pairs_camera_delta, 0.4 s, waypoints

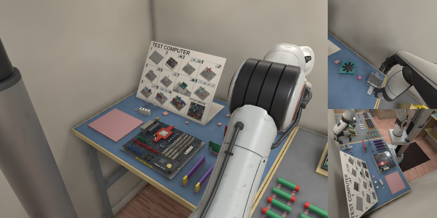R 451 4 959, 3 83 56, 57 -47 67, 66, tips 22 23 177, 34 110 178, 9 110 178, -14 57 94, -30 56 85. Base. Camera 667, -4 -83 -56

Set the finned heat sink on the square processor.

position x=+38 y=+25 z=+20 rotation rx=+0.4 ry=+0.4 rz=-0.2 grip=+1 thumb thumb_x=+0 thumb_y=+0 thumb_z=+0 index index_x=+0 index_y=+0 index_z=+0 middle middle_x=+0 middle_y=+0 middle_z=+0 ring ring_x=+0 ring_y=+0 ring_z=+0 little little_x=+0 little_y=+0 little_z=+0 | base forward=+0 left=+0 turn_left=+0.0
